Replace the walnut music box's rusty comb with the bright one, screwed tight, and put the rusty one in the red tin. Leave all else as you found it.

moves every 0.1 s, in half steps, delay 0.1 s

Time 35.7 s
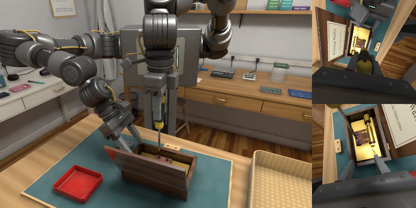C528 R482604372553582479463500407059e388530406 L500569367500600500545500589033e546485415

L500502494500624500500e500504496
L500502496500622500500e498502498
L498502498500622500500e496502500
L496502498500624500500e496500500
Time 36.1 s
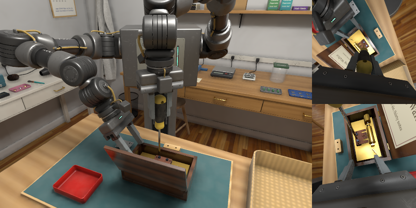C528 R482604372553582479463500407059e388530406 L500569367500600500598500521033e545485415

L498500498500624500500e498502498
L498502498500624500500e498502498
L498502498500622500500e498500500
L498502500500624500500e498498502
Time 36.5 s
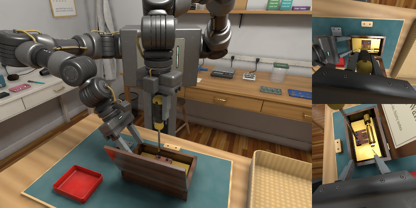C528 R482604372553582479463500407059e388530406 L499569367500600500577500436033e545486415

L498502502500624500500e500500500
L500502502502622500500e500500500
L500502502502624500500e500500500
L500502500500622500500e500500500
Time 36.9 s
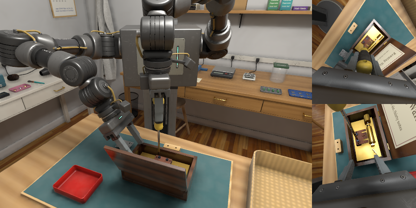C528 R482604372553582479463500407059e388530406 L499570367500600500498500400033e545485415

L500504500500616500500e502502498
L500510500500574500500
L500516500500520500500
L502514498500456500500
